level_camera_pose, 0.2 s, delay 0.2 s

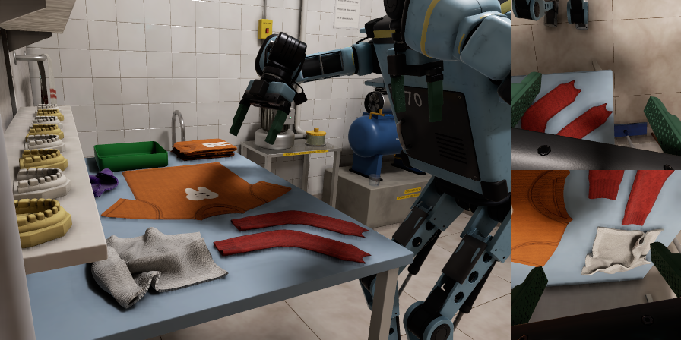R -3 167 854, -36 86 -35, 68 -1 -73, 110. L 318 91 756, 22 98 4, 18 0 -98, 110. Base. Camera 1129, 1 28 96, 100 -3 0
R499542464464586465568499427110 L579523439522598504518500402110 B500500500

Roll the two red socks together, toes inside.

R499550463463586465568500427110 L580531439521598504518500402110
